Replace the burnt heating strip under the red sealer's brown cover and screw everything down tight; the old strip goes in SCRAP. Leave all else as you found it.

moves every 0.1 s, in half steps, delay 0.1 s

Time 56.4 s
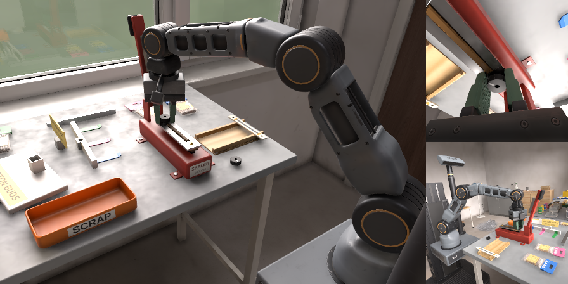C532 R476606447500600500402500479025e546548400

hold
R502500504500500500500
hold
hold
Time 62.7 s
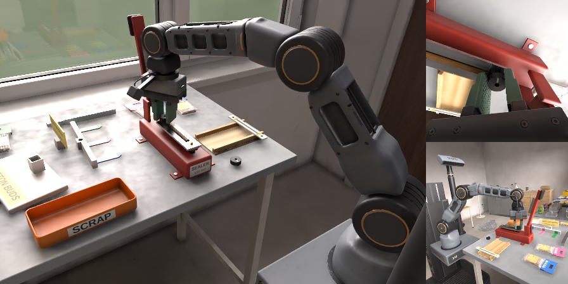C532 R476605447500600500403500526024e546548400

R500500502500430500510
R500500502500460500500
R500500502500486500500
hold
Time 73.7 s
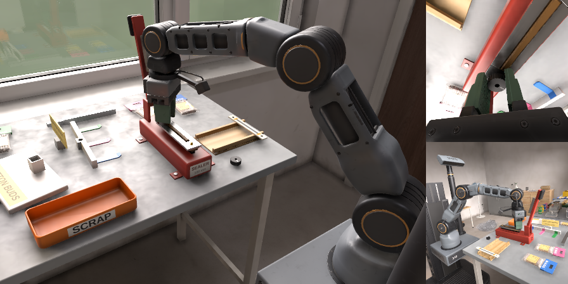C532 R477605447500600500488500401025e546548400

R500500500500390500500
R500500500498390500500
R500500500498390500500
R500500500500390500500
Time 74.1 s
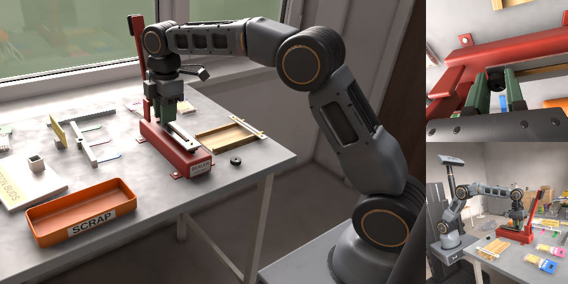C532 R477605447500600500565500424025e546548400

R500500500498390500500
R500500500498392500500
R500500500500390500500
R502500500500390500500
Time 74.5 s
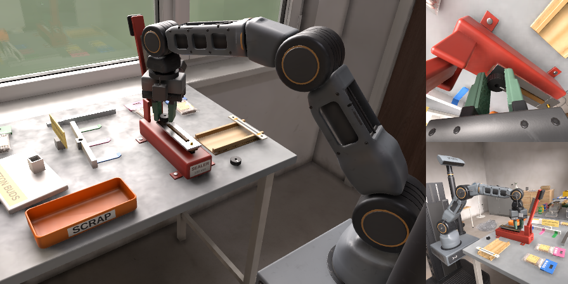C532 R476605447500600500600500497025e546548400

R502500500498390500500
R502500500498390500500
R502500500498390500500
R502500500498390500500
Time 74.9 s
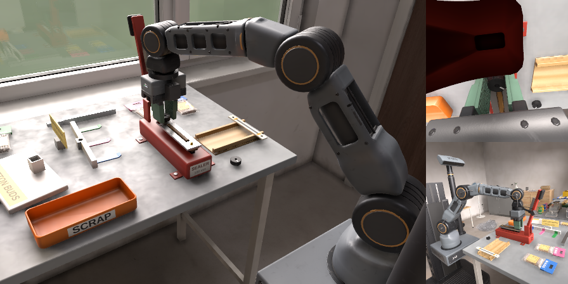C532 R476605447500600501570500572025e545548400

R502500500498392500500
R502500500498392500500
R502500500498390500500
R502500502498390500500
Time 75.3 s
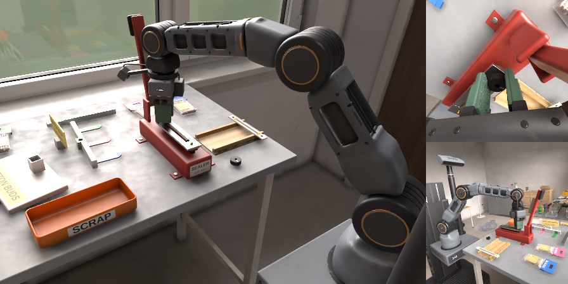C532 R476605447500600501494499600025e545548400

R502500502498390500500
R502500502498390500500
R502500502498392500500
R502500502498392500500
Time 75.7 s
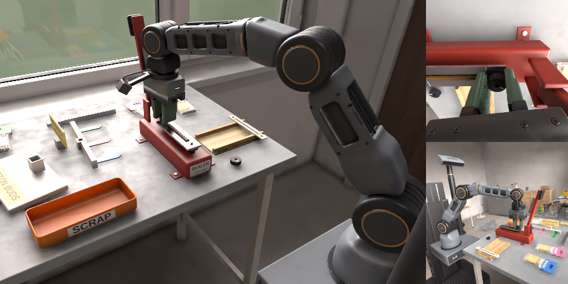C532 R476605447500600501422499562025e546548400

R502500502498392500500
R502500502500408500500
R500500504500430500510
R500500504500460500509
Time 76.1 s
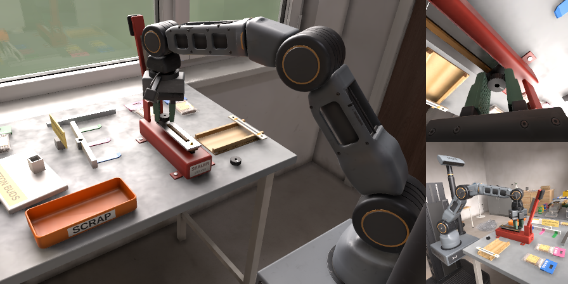C532 R476605447500600500400500490025e546548400

R500500504500486500500
hold
hold
R500500500500500500500
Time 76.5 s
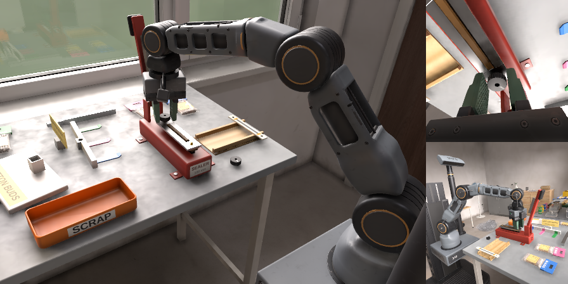C532 R476605447500600500404500472034e546548400

hold
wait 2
R500500500500546500500
R500500500502592500500
R500498500502608500500
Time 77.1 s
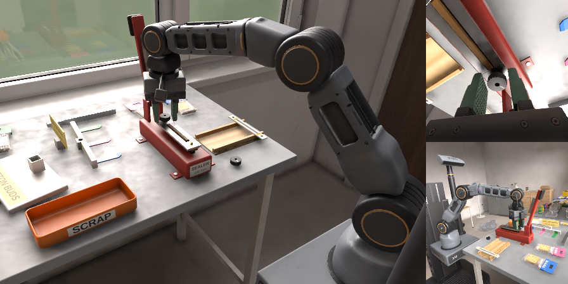C532 R476605447500600500401500486034e546548401

R500498498500610500500
R500500500500610500500
R500500500500610498500
R500500500500610498500
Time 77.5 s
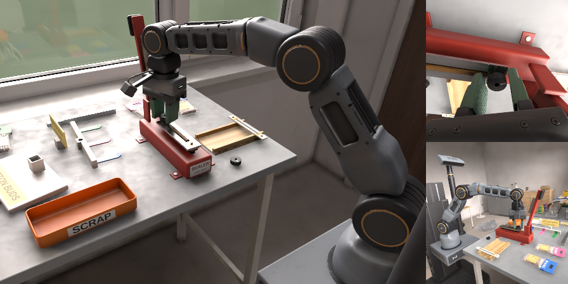C532 R476605447499600500422499563034e546548400

R500500500500608500500
R502500500500610500500
R502500500500610500500
R500500500500608500500
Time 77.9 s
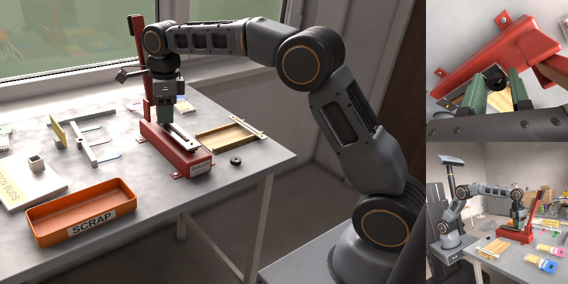C532 R477605447500600500495500600034e546548400

R500500500500610500500
R500500500500610498500
R500500500500610498500
R500500500500608500500
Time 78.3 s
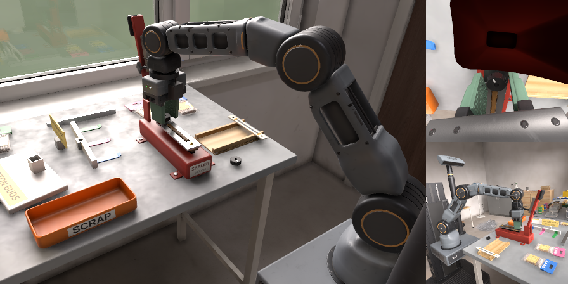C532 R477605447500600500570500571034e546548400

R500500500500608500500
R500500500500610500500
R500500500500610498500
R500498500500610498500
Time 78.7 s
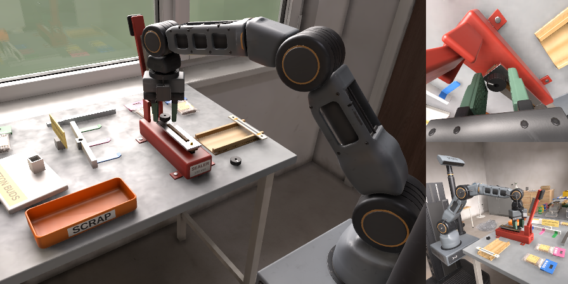C532 R476605447500600500600500496034e546548400

R500500502502610500500
R500500500502610500500
R500500500500610500500
R500500500500608500500
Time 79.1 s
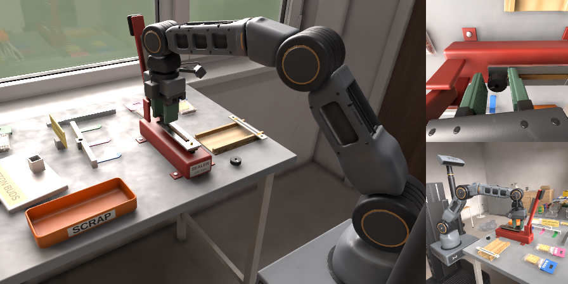C532 R477605447500600500564500423034e546548400

R500500500500606500466
R500500500500592500500
R500500500500572498500
R500500500500540498500
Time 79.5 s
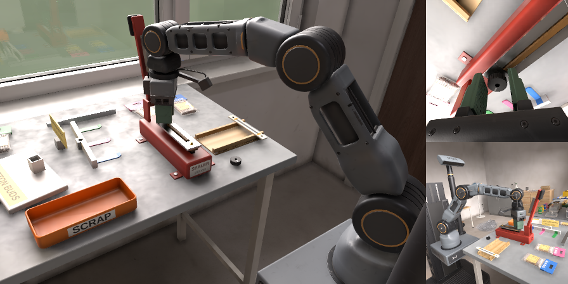C532 R476605447499600500492500400029e546548400

R500500502500514500500
hold
hold
hold
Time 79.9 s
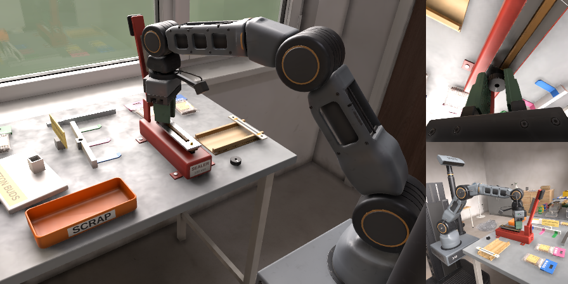C532 R476605447500600500474500403023e546548400

hold
R500498502500452500500
R500498502500406500500
R500498502500390502500
R500498500500388502500
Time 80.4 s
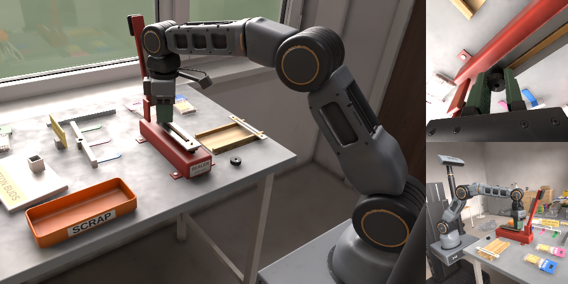C532 R476605447500600500517500402023e546548400

R500498500500388502500
R500496500500390502500
R500496500498390502500
R500496500498390500500
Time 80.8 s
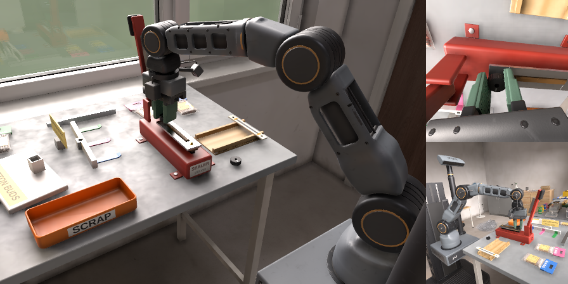C532 R476605447500600501585500448023e546548400

R500496500498392500500
R500496500498390502500
R502496500498390500500
R502496500500390500500
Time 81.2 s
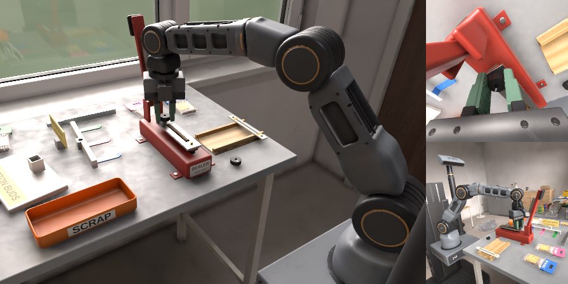C532 R476605447500600500596500528023e546548400

R502494500498390502500
R502494500498390500500
R502494500500392500500
R502494500500390502500
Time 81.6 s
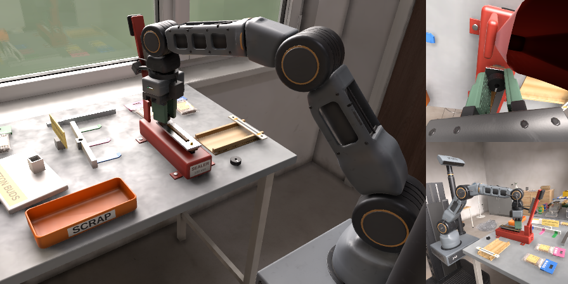C532 R476605447500600500544500590023e546548400

R502494500498390500500
R502494502498390500500
R502492502498390502500
R502492502498392500500
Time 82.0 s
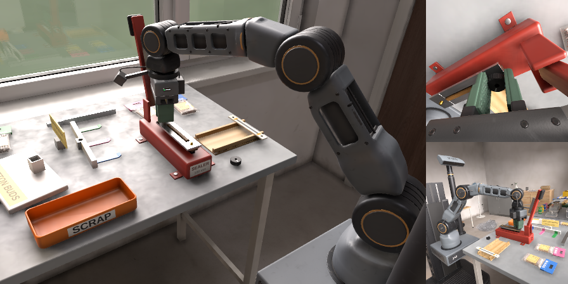C532 R476605447500600500463500593023e546548400

R502492502500390500500
R502492502500390500500
R502492502500390500500
R502492502498394502500
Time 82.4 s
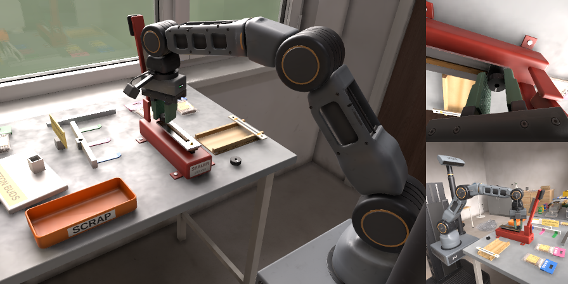C532 R476604447500600501406500535023e546548400

R500500500498408500500
R500502500500428500500
R500500500500460500500
hold
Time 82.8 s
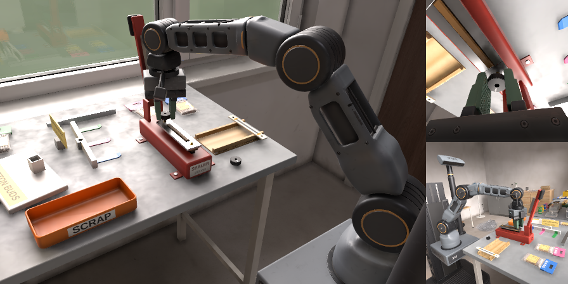C532 R477604448500600500403500475023e546548400

R500500500500498500500
hold
hold
R500486498500524500500
R504474496500550500500
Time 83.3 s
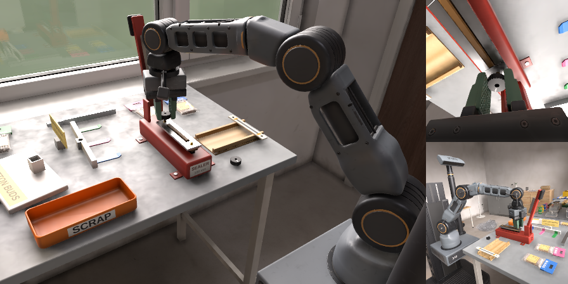C532 R477604448500600500404500472023e546548400

R519476487500566500500
R535488480500576498500
R547494476500582498500
R553500478500582500500
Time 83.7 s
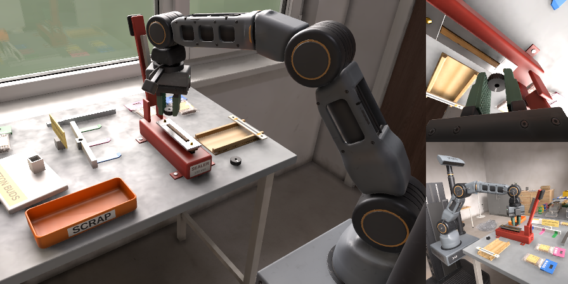C532 R481599445500600500402500519023e550544398

R563504483500582500500
R570506489500584498500
R574506493500584498500
R576506495500582500500
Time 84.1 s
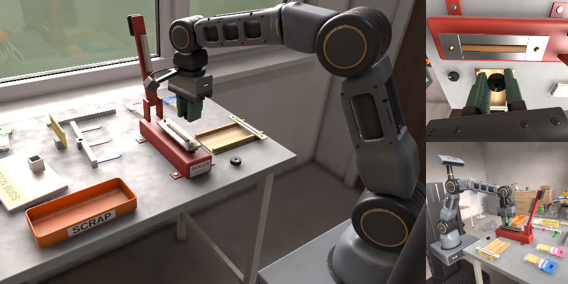C532 R494600441500600500432500573023e561537392

R576508497500582500500
R576508495500582498500
R574510495500582498500
R572512495500582498500
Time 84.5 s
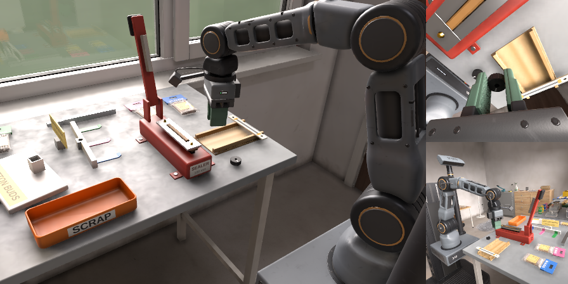C532 R511602439499600500488499599023e572532386

R566520495500582498500
R562532495500580500500
R556552494500576500500
R548566494500568498500
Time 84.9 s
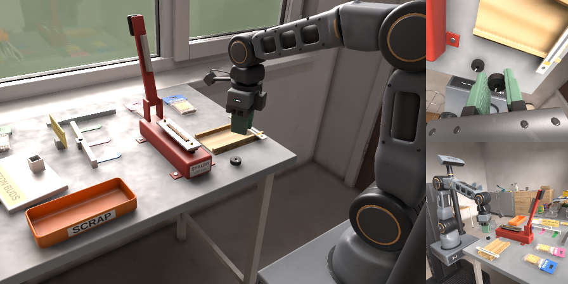C532 R526607438499600501549500587023e580530380

R532558495500550498500
R518542497500530500500
R508532500500514500500
R502526500
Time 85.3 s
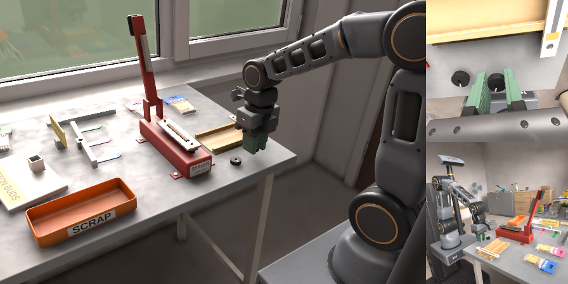C532 R533620437500600500578500562023e581530380

R500514500
R500504500500500500500
hold
hold
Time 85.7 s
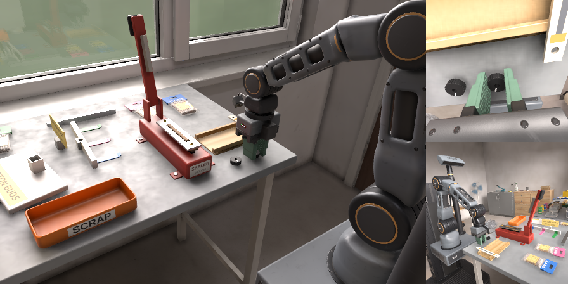C532 R533623437500600500579500561023e580530382

R500500500500500500517
hold
hold
hold
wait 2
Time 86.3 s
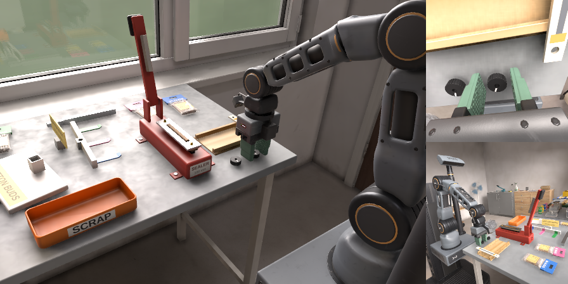C532 R533623437500600500579500561040e580530382

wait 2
R492470500502500502500
R482438501508500508500
R462418502519502515500
R440418501527502521503
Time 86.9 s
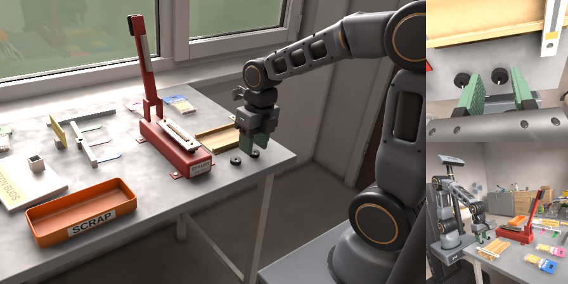C532 R532616437497600503579500561040e582529379

R418432500529502521500
R406454500527502519507
R394478499523502517500
R390492497519500515503
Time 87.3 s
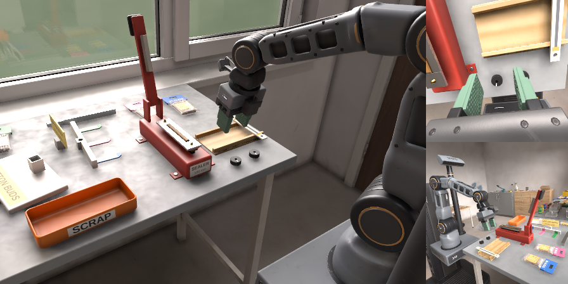C532 R515602437483596524581499559047e585529374

R390500495517500513500
R398504497515502511500
R422512497512500509500
R448524498508500508500
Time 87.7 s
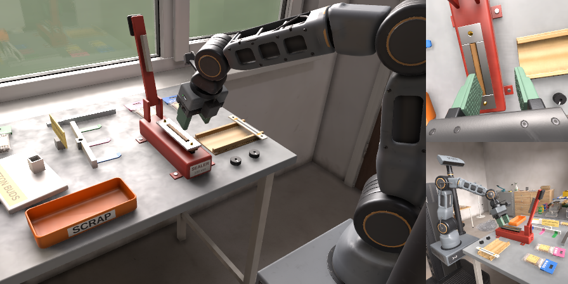C532 R492600436475590536581500558050e574531380

R476534499
R492538500502500502503
R500524502
hold
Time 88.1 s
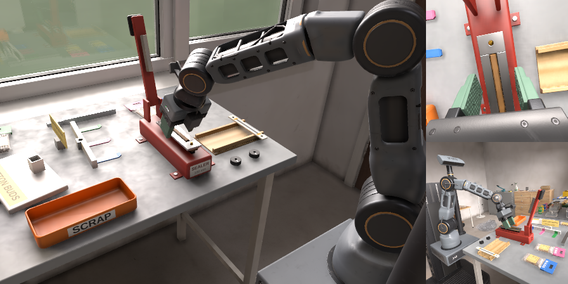C532 R484607436472587540581500558050e568532382

hold
hold
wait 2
R500500498
R498500498500498500460
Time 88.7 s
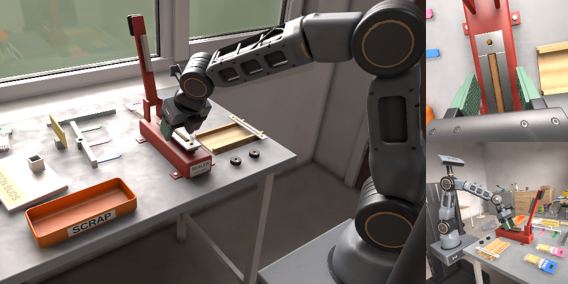C532 R484608436471587540581500558053e568532382

R498500500500498500460
R500500500500500500460
hold
R500500500500500500460
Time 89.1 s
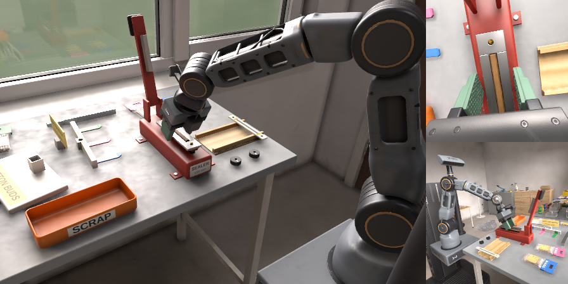C532 R484608436471587540581500559042e568532382

R500500502500500500462
R500498500
R500488500
R500476500
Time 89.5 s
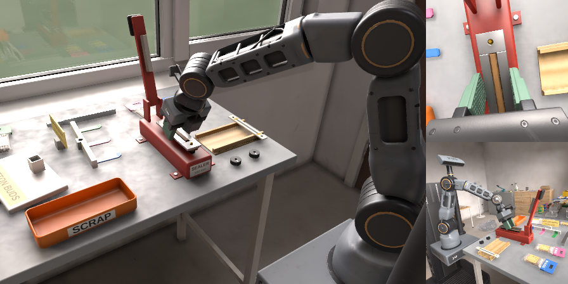C532 R484608436471587540581500559037e568532382

R504470502
R508470506
R525480519
R543492532
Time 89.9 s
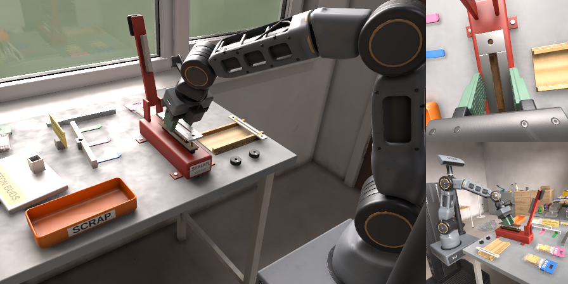C532 R486602437471587540581500559037e570532381

R562498547
R572506553
R566532547
R550556536
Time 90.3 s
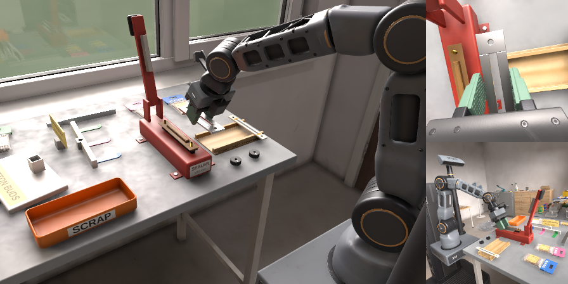C532 R500603447471587540581500559037e576530380

R529558523
R516548509
R506526502
R502508500
